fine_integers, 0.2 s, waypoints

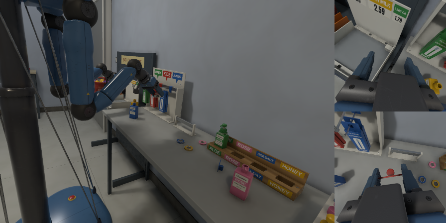R 500 -191 232, 74 -4 -67, 13 -97 21, 51. L 538 339 200, 79 21 -57, 26 -97 0, 74. Base. Camera -145 -933 421, 68 68 -28, 73 -68 10
49971,-19097,23171,27355,3134,12092,5126,53845,33862,20017,-26598,-3519,-13832,7390,0,0,0

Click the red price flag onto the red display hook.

51783,-14341,24772,27600,2210,12054,4140,53850,33860,20016,-26605,-3515,-13834,7390,-6,-9,-1
